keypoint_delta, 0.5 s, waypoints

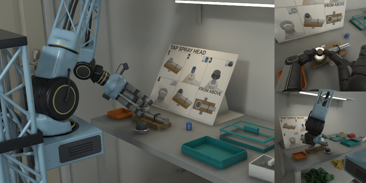R -14 545 1808, 77 61 15, 21 -3 -98, 19, tips 0 -23 176, 30 125 157, 0 19 179, -30 119 162. Camera 628, -1 27 96, 100 5 0

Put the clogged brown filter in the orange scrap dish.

R500493500504501483497501518t500508497i500487510m500488495r500491507
